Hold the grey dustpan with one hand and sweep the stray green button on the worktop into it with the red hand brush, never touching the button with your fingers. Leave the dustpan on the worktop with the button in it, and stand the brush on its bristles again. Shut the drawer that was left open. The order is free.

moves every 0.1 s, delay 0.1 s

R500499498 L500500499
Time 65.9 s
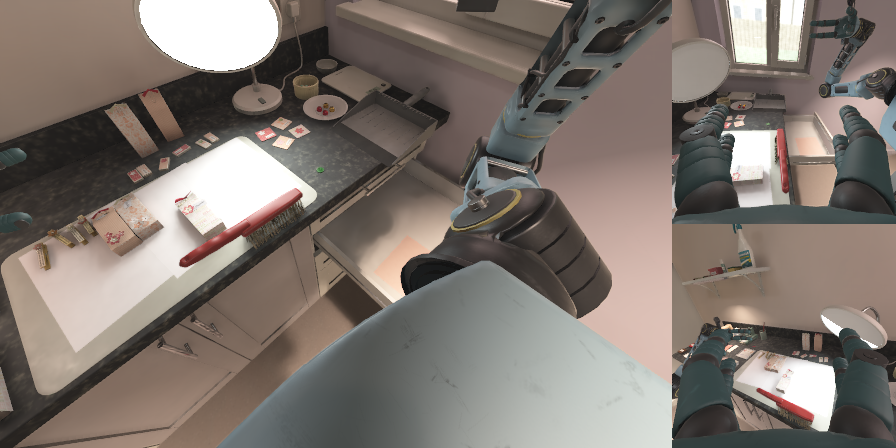C555 R502511331404507528529513595112t519434631i519566631m481566631r481434631e566580334 L412549300577507563563494423112t519566631i519434631m481434631r481566631e398592212

R500502498 L500502498
R500508498e500510500 L501508498e500509501
R501517499e500519500 L501517498e500518501
R501526499e499527500 L500526499e500525500
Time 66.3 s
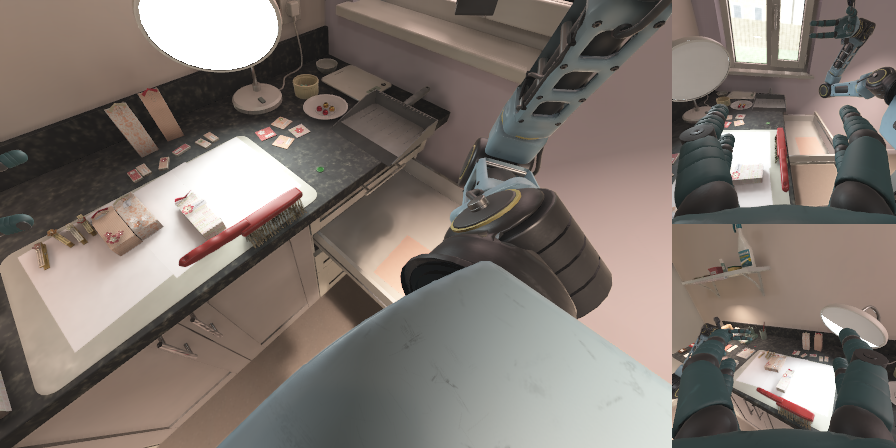C555 R502512331404507528529513595112t519434631i519566631m481566631r481434631e566580334 L412550300577507563563494423112t519566631i519434631m481434631r481566631e399591212

R500531499e497532499 L500531499e501528499
R500530498e497532499 L500530499e501528499
R500527498e499528499 L501527499e501526500
R501524498e500524500 L501523498e500524501
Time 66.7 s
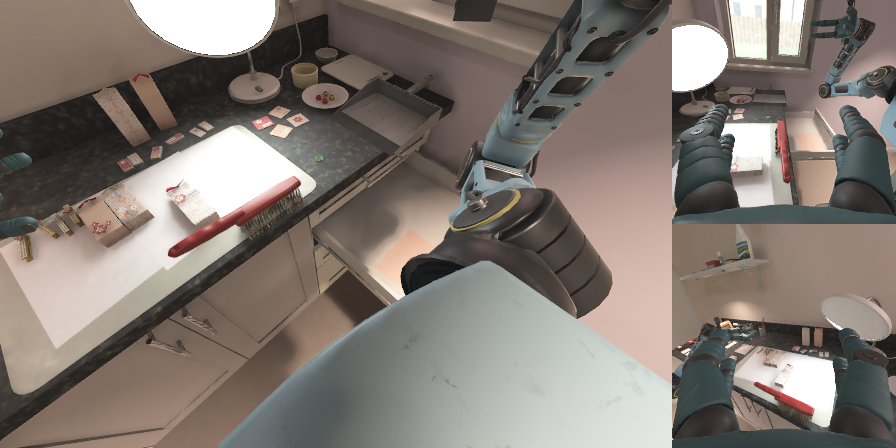C555 R502513331404507528529513595112t519434631i519566631m481566631r481434631e565581334 L412551300577507563563494423112t519566631i519434631m481434631r481566631e399592212

R501520499e503520501 L501520498e499522502
R501513499e505512502 L500513499e498517503
hold
hold
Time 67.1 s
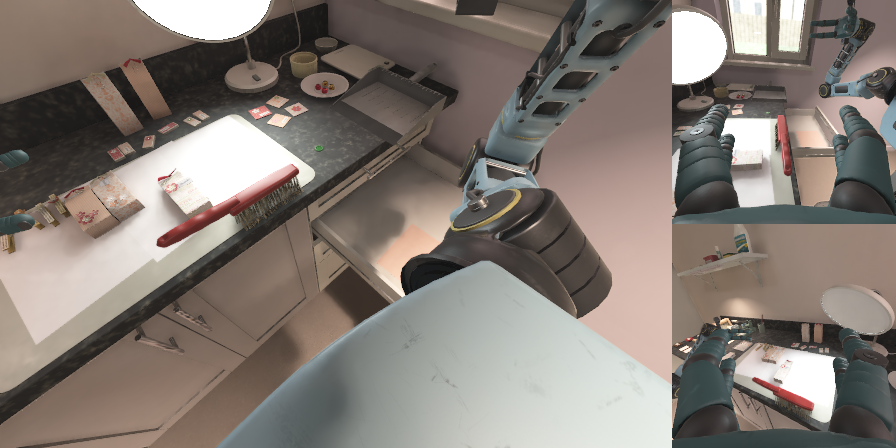C555 R502511331404507528529513595112t519434631i519566631m481566631r481434631e566580334 L412549300577507563563494423112t519566631i519434631m481434631r481566631e399592212

R500499498
hold
L500500498
Rt500501500i500499500m500499500r500501500
R500500499499501500500t500512500i500488500m500488500r500512500
R499501500496502499500
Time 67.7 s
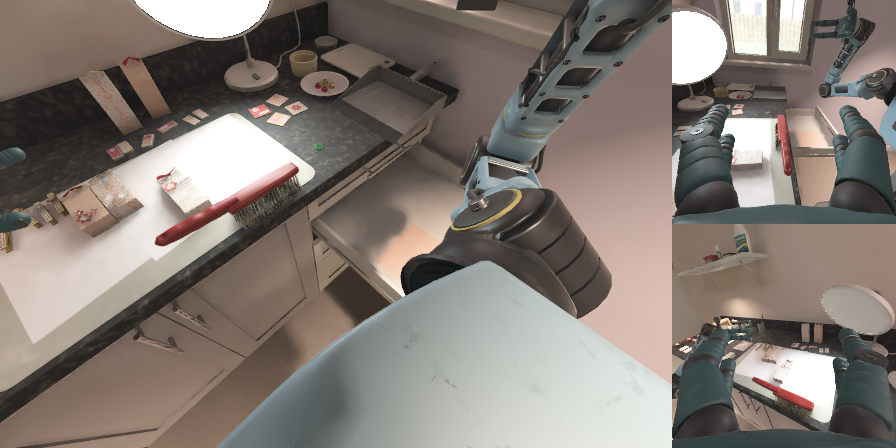C555 R502511331404507528529513595112t519435631i519565631m481565631r481435631e566580334 L411549300577507563563494423112t519566631i519434631m481434631r481566631e398592212

R496502502492503497500t500511499i500489499m500489499r500511499
R494503504488505495500t500511499i500490499m500490499r500510499
R492505505485506494500t500512500i500489500m500489500r500511500
R490506506482508493500t500512500i500488500m500488500r500512500
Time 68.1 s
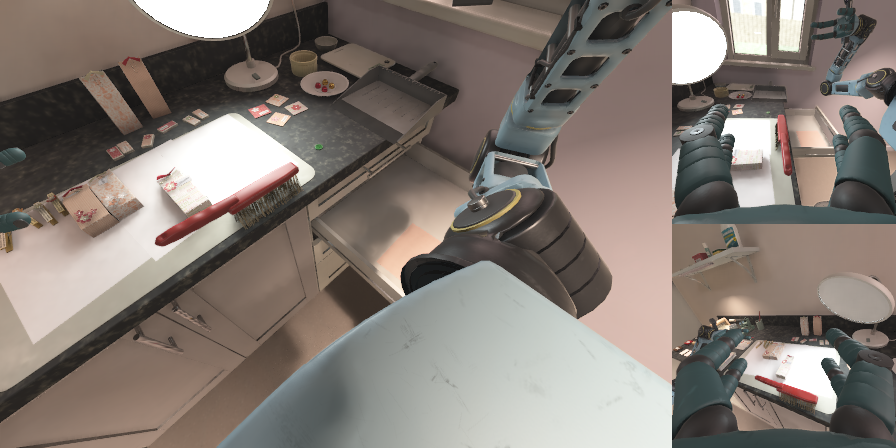C555 R500512333406514531534522592082t519452631i519550631m481550631r481450631e569576334 L411549300577507563563494423112t519566631i519434631m481434631r481566631e398592212

R489508506481509493500t500504500i500494500m500494500r500506500
R487509505480509493500t500514499i500478498m500478498r500522498
R486511504481509493500t500503500i500496500m500496500r500504500
R485512503481510493500t500514498i500480497m500480497r500520497
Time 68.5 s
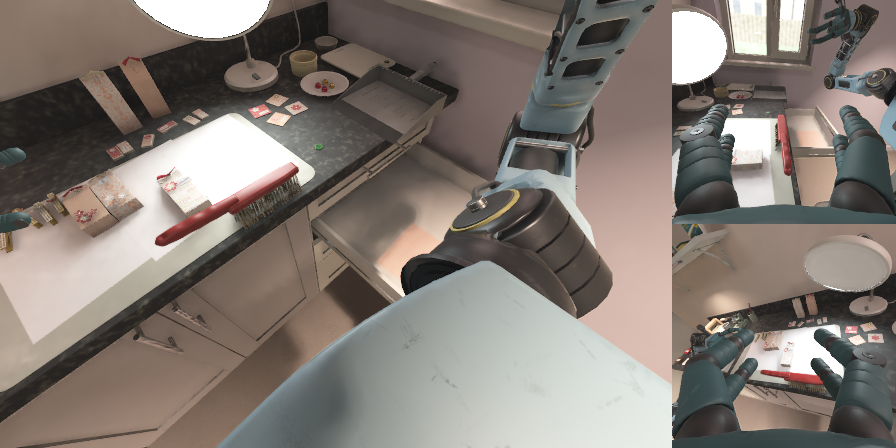C555 R496515335412531535546539580054t519465631i519535631m481535631r481465631e576567333 L411549300577507563563494423112t519566631i519434631m481434631r481566631e398592212

R485514501481511493500t500496500i500505500m500505500r500495500
R484516500482511493500
R484518500482512493500
R483520499483512492500
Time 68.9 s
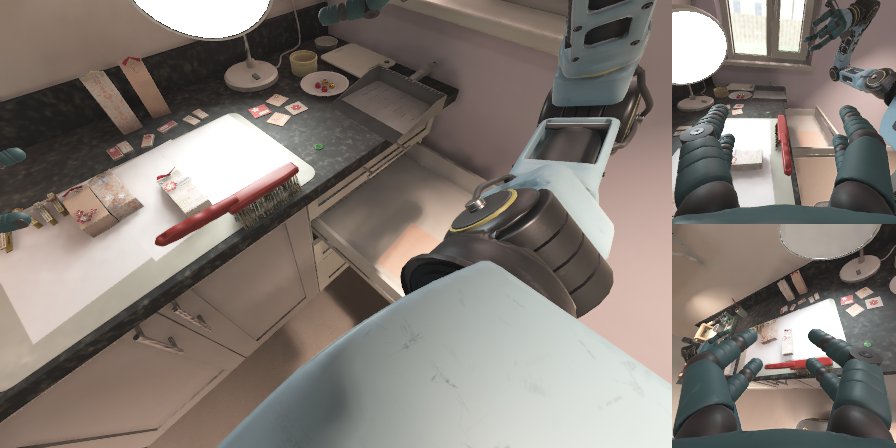C555 R490521336420547538559551562055t519463631i519535631m481535631r481465631e582554331 L411549300577507563563494423112t519566631i519434631m481434631r481566631e398592212

R483521498483513492500
R483523497483513493500
R484525496483514493500
R484527496484514493500
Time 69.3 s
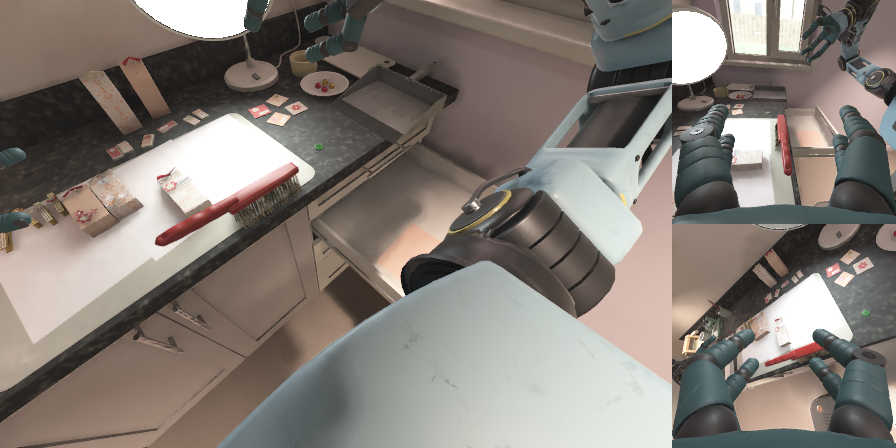C555 R484530336432563538573556539059t519462631i519537631m481537631r481463631e586538325 L411549300577507563563494423112t519566631i519434631m481434631r481566631e398592212

R485529495485514492500
R486531494485514492500
R487531493486515492500
R487531494486516492500
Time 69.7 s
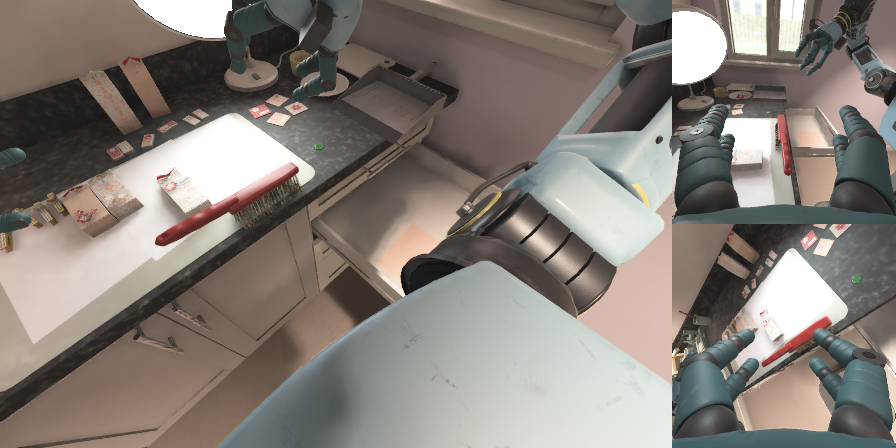C555 R479541335446576536584553514059t519462631i519538631m481538631r481462631e583522320 L411549300577507563563494423112t519566631i519434631m481434631r481566631e398592212

R487530495487516491500e471464495
R487530496487516491500
R486529496488517491500
R485528498489517491500e459474501
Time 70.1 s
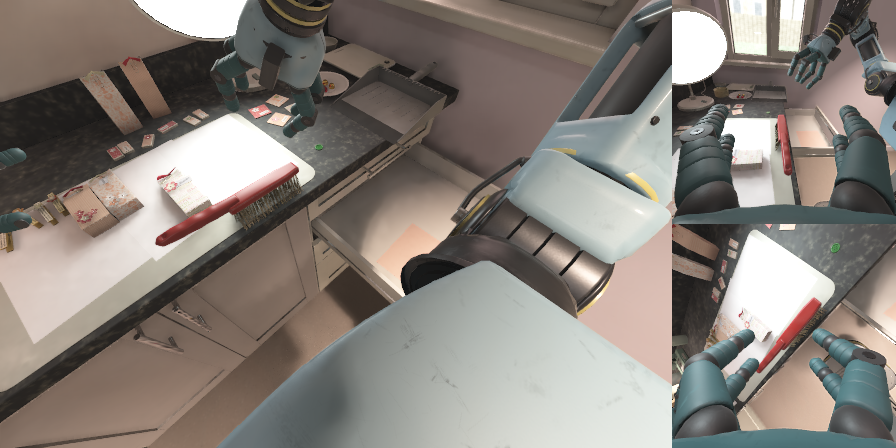C555 R474553334462587532589543488059t519462631i519538631m481538631r481462631e573509317 L412549300577507563563494423112t519566631i519434631m481434631r481566631e398592212

R483528499489517491500e455483509
R482527500490517490500e453492517
R482528501491518490500e451500521
R482528501491518490500e451505522
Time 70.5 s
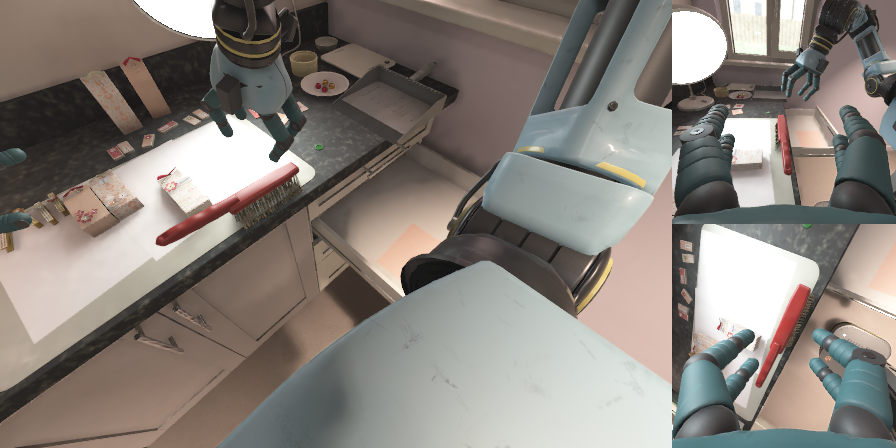C555 R469563334480595526588529463059t519462631i519538631m481538631r481462631e558501319 L412549300577507563563494423112t519566631i519434631m481434631r481566631e399592212

R481529501492518490500e450510521
R480529500493518489500e449516522
R481529500494517489500e451526525
R482527500495516490500e457538529
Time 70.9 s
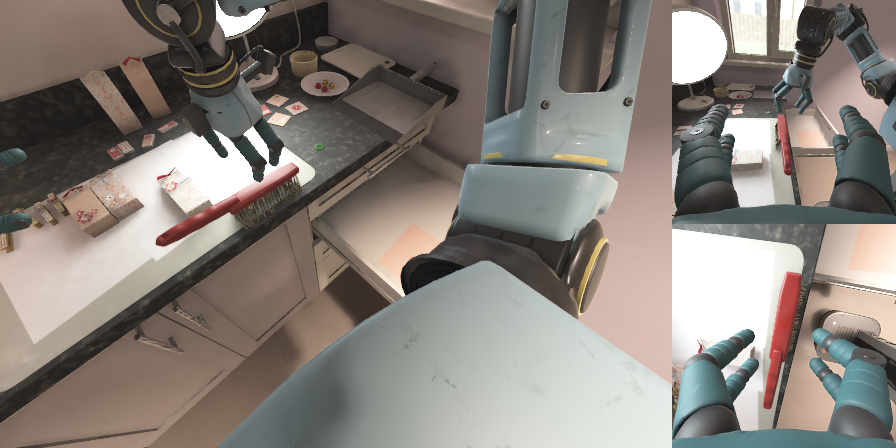C555 R462574334499598519580512441059t519462631i519538631m481538631r481462631e540504327 L412549300577507563563494423112t519566631i519434631m481434631r481566631e399592212

R486523501495513492500e466543528
R490517501497510494500e476539522
R495510501498506497500e486526513
Re493513506
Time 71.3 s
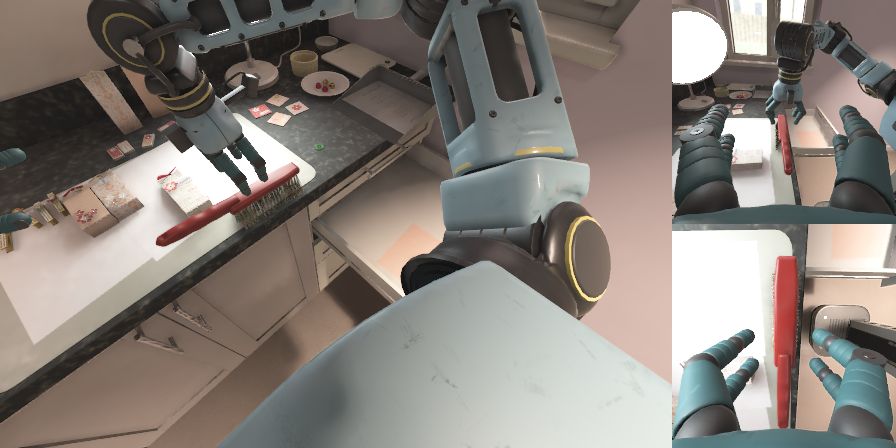C555 R457581334512598513571500429059t519462631i519538631m481538631r481462631e527517336 L412549300577507563563493423112t519566631i519434631m481434631r481566631e399592212

R501501499
hold
hold
hold
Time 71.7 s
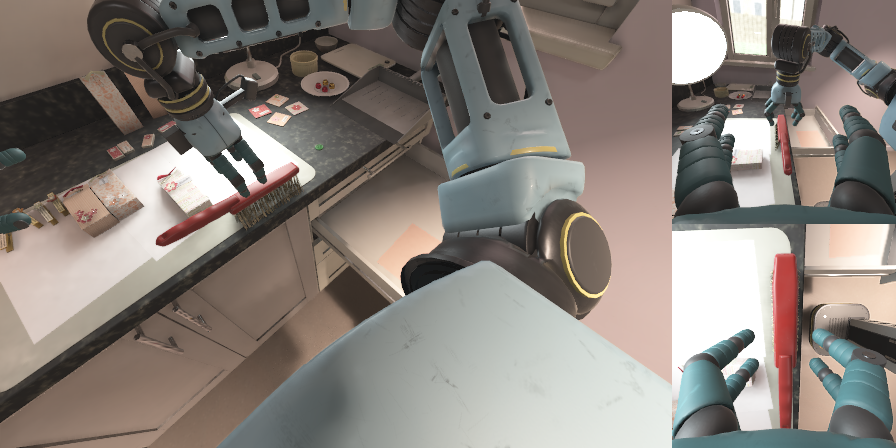C555 R457582334512598512570500428059t519462631i519538631m481538631r481462631e526521338 L412549300577507563563494423112t519566631i519434631m481434631r481566631e399592212

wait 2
R502499498
hold
R501499499
hold
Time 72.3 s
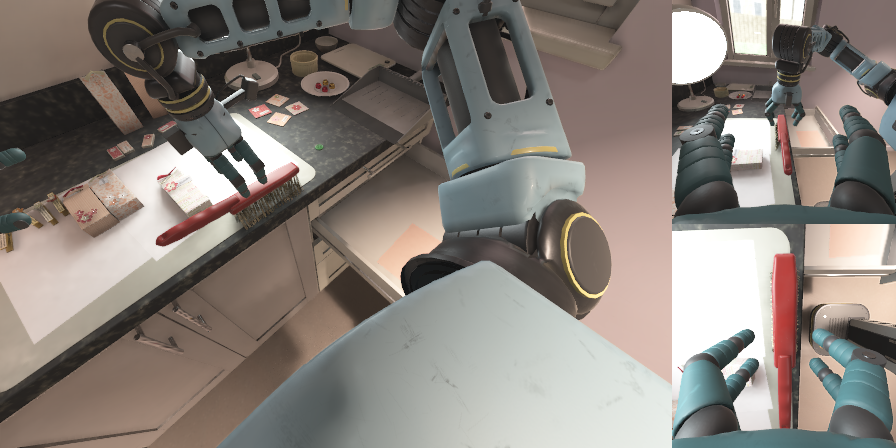C555 R457582334512598512570500428059t519462631i519538631m481538631r481462631e526520338 L412549300577507563563494423112t519566631i519434631m481434631r481566631e399592212

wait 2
R502506498
R502514498
R503524498
R504530500
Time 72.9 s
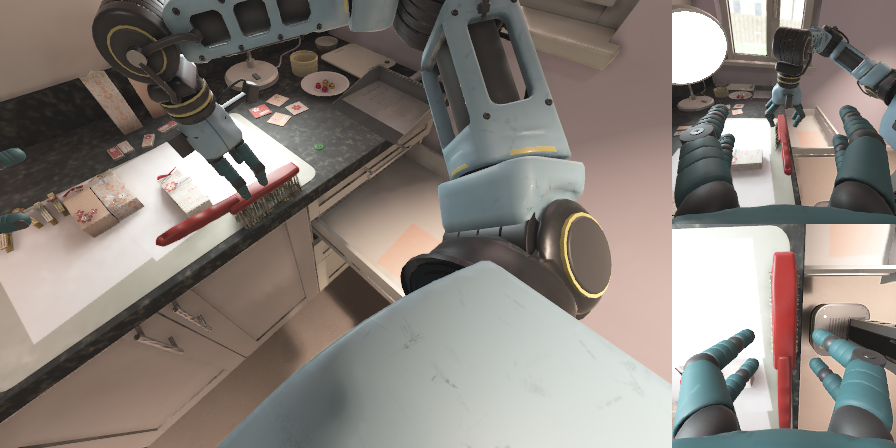C555 R457584334512598512570500428059t519462631i519538631m481538631r481462631e526521338 L412549300577507563563494423112t519566631i519434631m481434631r481566631e399592212

R504528501e498513506
R504521501500500500500
R503512500
hold
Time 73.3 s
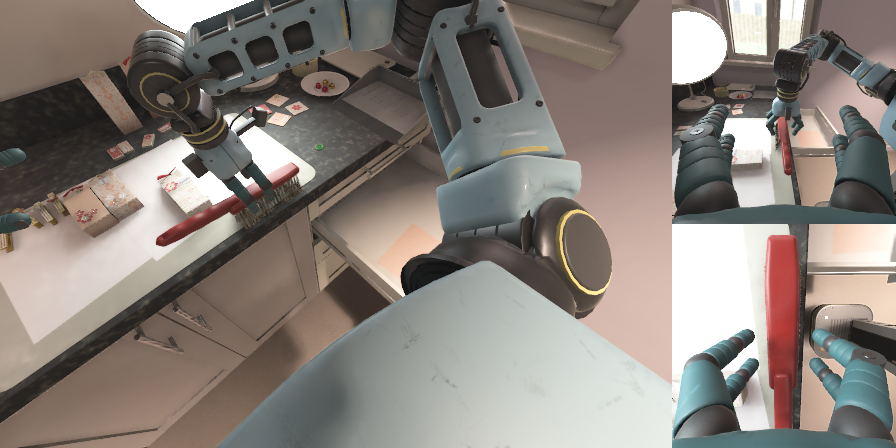C555 R458594334513598512570500428059t519462631i519538631m481538631r481462631e525525339 L412549300577507563563494423112t519566631i519434631m481434631r481566631e399592212

hold
hold
Rt500505500i500495500m500495500r500505500 Lt500494500i500506500m500506500r500494500
Lt500488500i500512500m500512500r500488500
Rt500505500i500495500m500495500r500505500 Lt500488500i500512500m500512500r500488500
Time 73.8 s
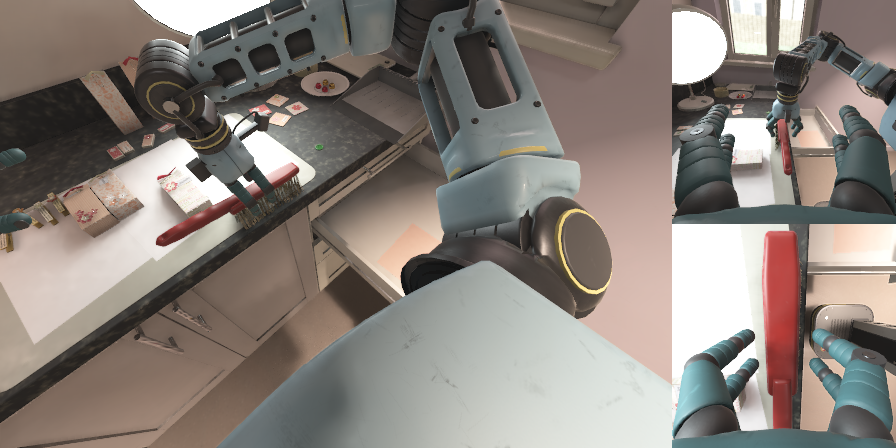C555 R458595334513598512570500428058t519463631i519537631m481537631r481463631e525525340 L412549300577507563563494423112t519565631i519435631m481435631r481565631e399592212

Rt500505500i500495500m500495500r500505500 Lt500489500i500511500m500511500r500489500
Rt500505500i500495500m500495500r500505500 Lt500489500i500511500m500511500r500489500
Rt500505500i500495500m500495500r500505500 Lt500489500i500511500m500511500r500489500
Rt500505500i500495500m500495500r500505500 Lt500489500i500511500m500511500r500489500
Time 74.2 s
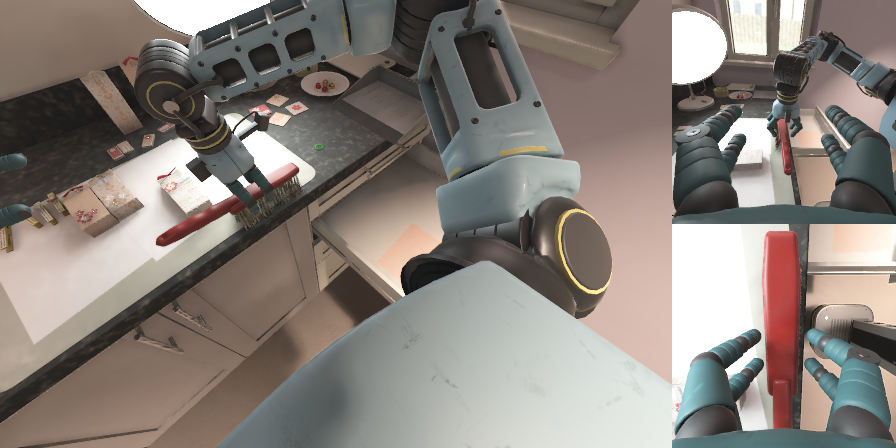C555 R458595334513598512570500428045t519470631i519531631m481531631r481469631e525525340 L412549300577507563563494423084t519549631i519449631m481449631r481551631e399592212

Rt500504500i500495500m500495500r500505500 Lt500489500i500511500m500511500r500489500
Rt500504500i500495500m500495500r500505500 Lt500489500i500511500m500511500r500489500
Rt500504500i500495500m500495500r500505500 Lt500495500i500511500m500511500r500489500
Rt500499500i500499500m500495500r500500501 Lt500495500i500505500m500505500r500495500
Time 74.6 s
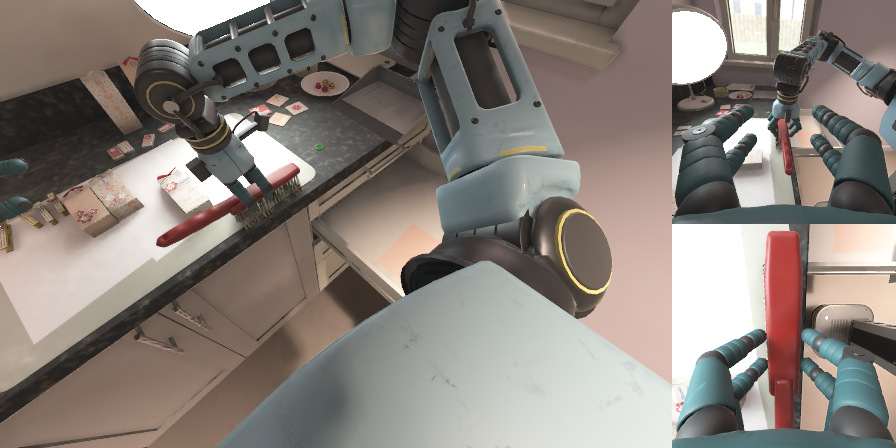C555 R458595334513598512570500428035t519475631i519526631m481525631r481474631e525525340 L412549300577507563563494423057t519535631i519462631m481462631r481538631e399592212

Rt500505499i500491498m500491498r500509498 Lt500499500i500501500m500501500r500499500
Rt500517494i500475490m500475490r500526490 Lt500493498i500508498m500508498r500492498
Rt500527488i500462480m500463480r500540478 Lt500499500i500501500m500501500r500499500
R501498499t500528487i500460477m500460477r500542476 Lt500494499i500509498m500509498r500491498
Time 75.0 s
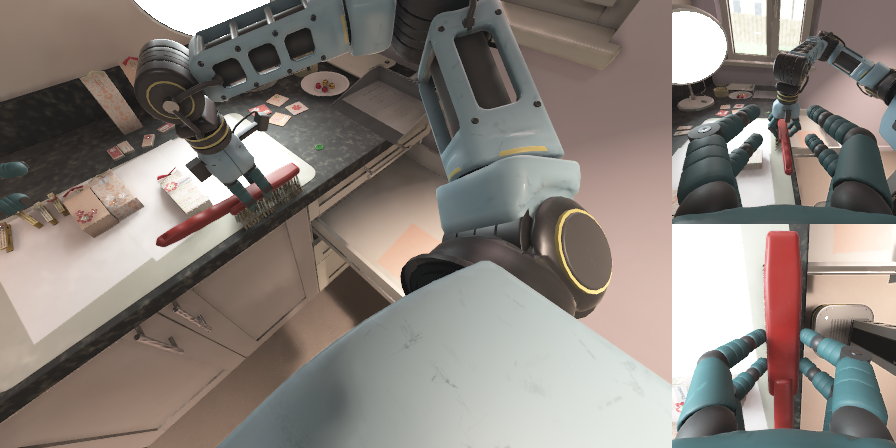C555 R458595334513598512570500428031t519476631i519523631m481523631r481476631e525525340 L412549300577507563563494423046t519530631i519468631m481468631r481532631e399592212

R501491499i500460477 Lt500502500i500499500m500499500r500501500
R501481500 L502500499t500502500
R502467501500498500500 L506501500498499498500
R503457502500495500500 L511503502496499496500
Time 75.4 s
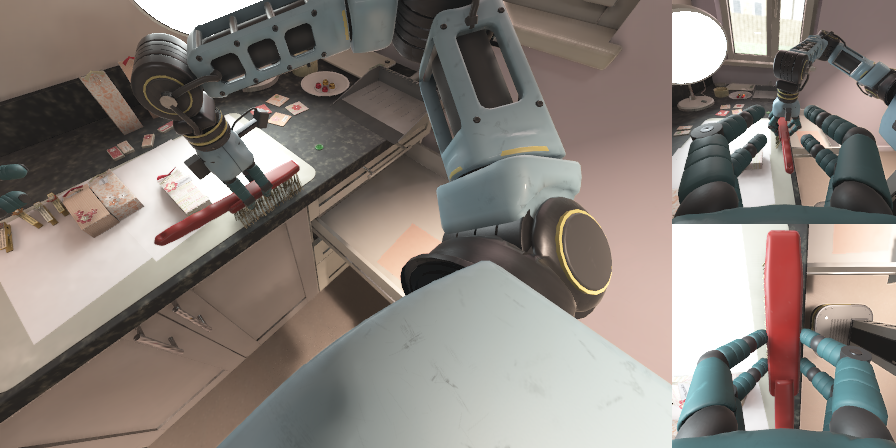C555 R458593334513598512570500428029t519478630i519523630m481522631r481477630e526524339 L412549300577507563563494423041t519529631i519472630m481472630r481528630e399592212

R505464505500489500500e509493498 L519506504493498493500
R508478509500483500500 L526509506490497491500
R510492512500478500500 L532512509486496488500
R510498513500477500500 L535513510485496486500
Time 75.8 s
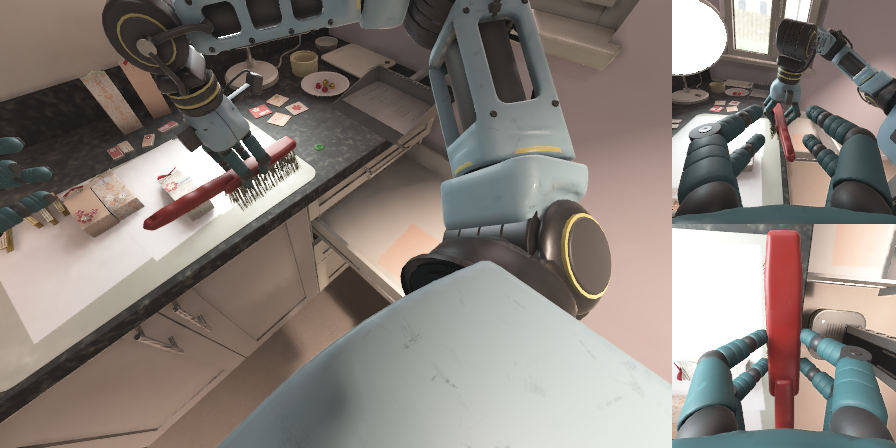C555 R460581336511599513578500437029t519478630i519523630m481522631r481477630e530521339 L417551302576506564564483425044t519530631i519470631m481470631r481530631e400595211

R510500512501477500500 L537514510484495485500
R510500511501477500500 L537514510484495485500
R510500511501477500500 L537514510484495485500
R510500512500478500500e516500500 L537514510484496485500
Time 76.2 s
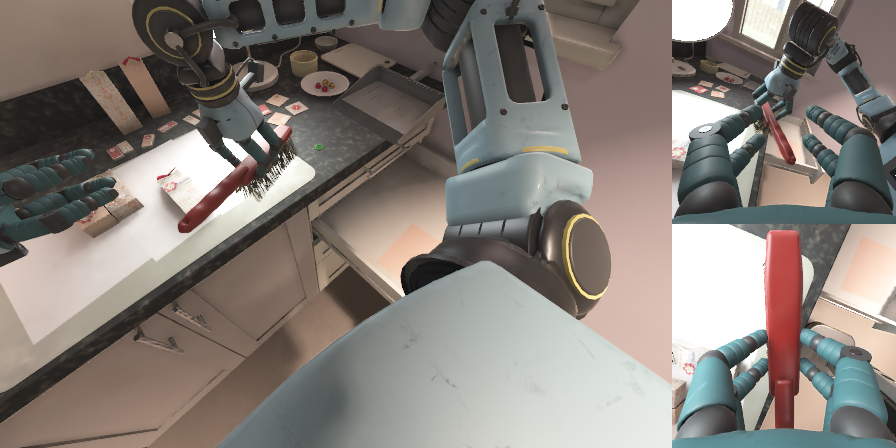C555 R463581341507598516593500462029t519478630i519523631m481522631r481477630e535522340 L430556306574506568563457435044t519530631i519470631m481470631r481530631e403599209

R511500512500478500500e516501500 L537514510484496485500
R510499512500478500500e516504501 L538514509484495486500
R510499511500477500500e516505501 L537514509484495486500
R510499511501477500500e515501499 L537514509484495486500
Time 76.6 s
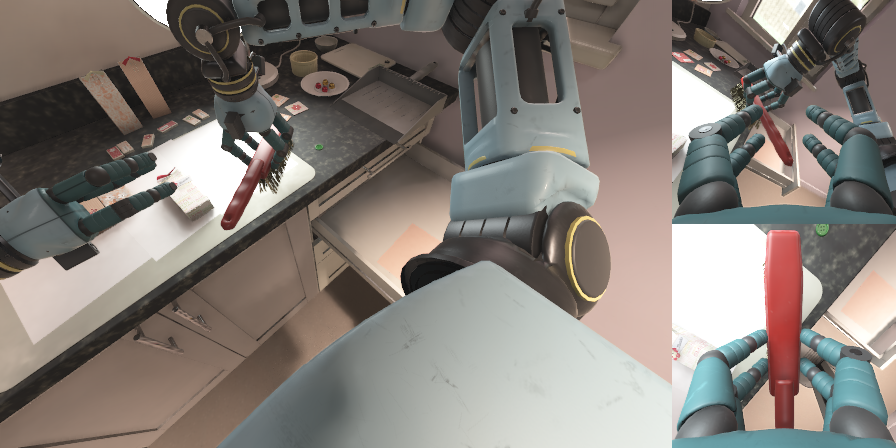C555 R466581346502599517599500490029t519478630i519523631m481522631r481477630e542523340 L443562310571506570556434450044t519530631i519470631m481470631r481530631e406602208

R510500511501477500500e515501499 L537514510484495485500
R510500512500477500500 L537514510484495485500
R510500512500478500500 L537514510484495485500e515509511
R510500512500478500500 L537514510484496485500e518510513
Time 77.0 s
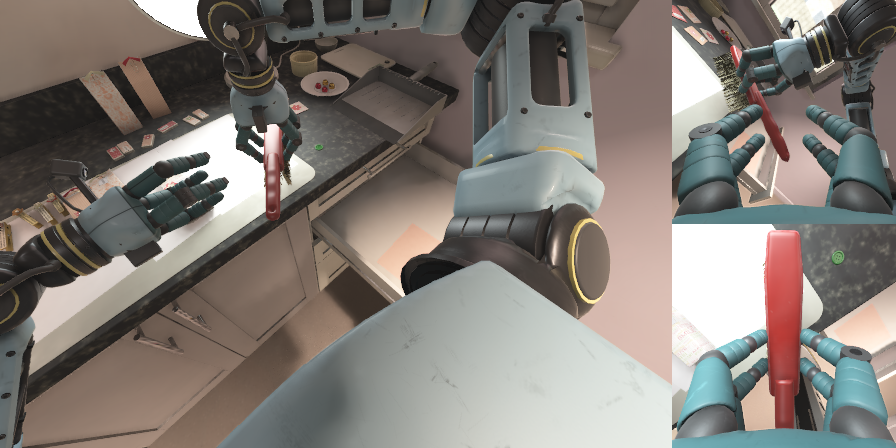C555 R469582350497598517598500519029t519478630i519523631m481522631r481477630e548525340 L456567314568508573545417468044t519530631i519470631m481470631r481530631e409604210

R510500511501477500500 L537514509484496485500e520511514
R510499511501477500500 L537513509484495486500e522511514
R509499510500479500500 L537513509484495486500
R507499509500482500500 L536513509484495486500
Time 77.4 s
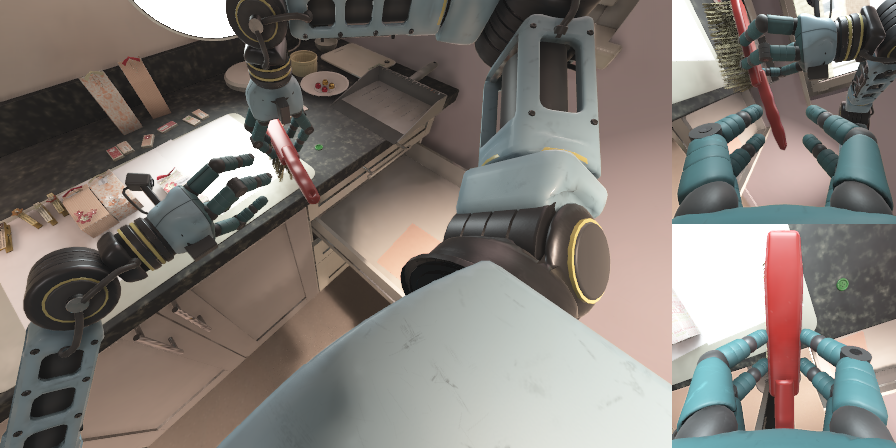C555 R473582355492598516589500546029t519478630i519523631m481522631r481477630e553528340 L470572318565511575529405488044t519530631i519470631m481470631r481530631e416608215

R506499507500486500500 L533512509485495486500
R504499504501490500500 L529511508487496488500
L523508505490497491500
L516506502493498494500
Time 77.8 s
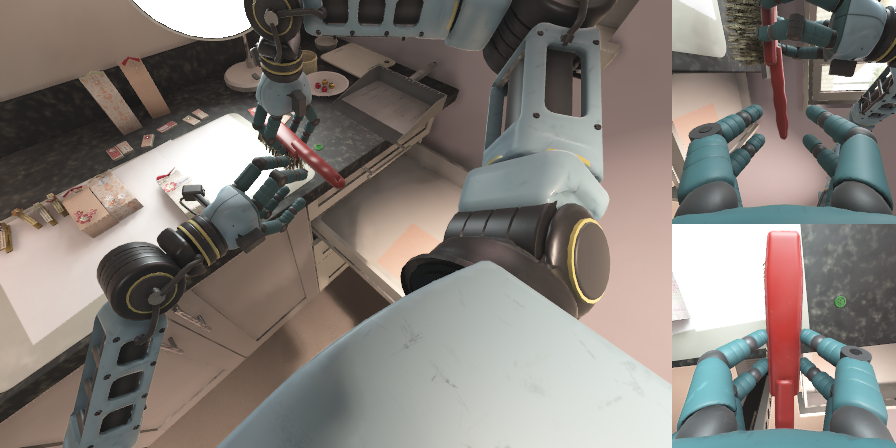C555 R475582358489598514579500562029t519478630i519523631m481522631r481477630e556530340 L482577322563514576513401508044t519530631i519470631m481470631r481530631e426612220

L508503500
R500498499500500500500
hold
L500499499
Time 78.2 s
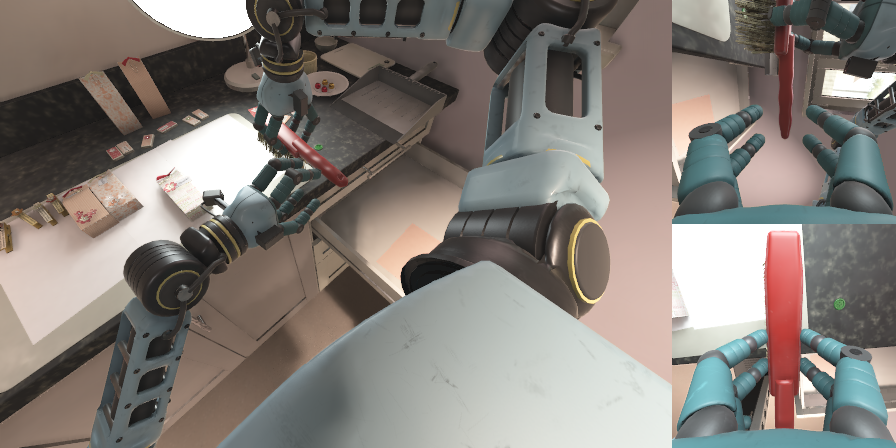C555 R475582358489598514578500563029t519478630i519523631m481522631r481477630e557530340 L486579323563515577507401514044t519530631i519470631m481470631r481530631e430613221

R500499498t500526489m500460476
hold
hold
R499498497 L500499497
hold
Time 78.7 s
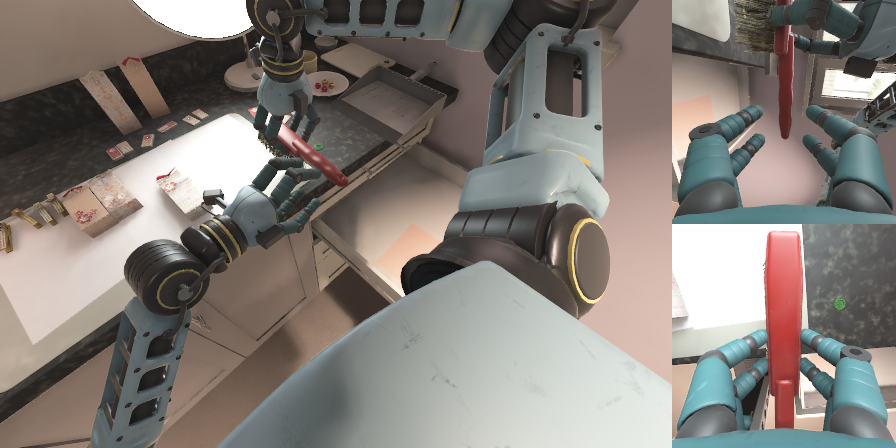C555 R475582358489598514578500563029t519478630i519523630m481522631r481477630e557530340 L486579323563515577507401514044t519530631i519470631m481470631r481530631e430613221

L500499497
hold
hold
L503500503
L507501509499500500500
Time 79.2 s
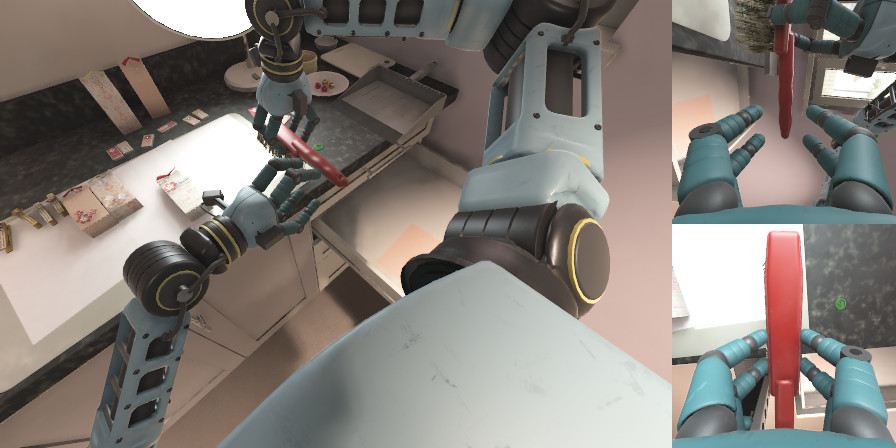C555 R475582358489598514578500563029t519478630i519523630m481522631r481477630e556530340 L486579323562515577507401514044t519530631i519470631m481470631r481530631e430613221

L513501517499500501500
L516502521499500502500
L516501520499501502500
L512501515
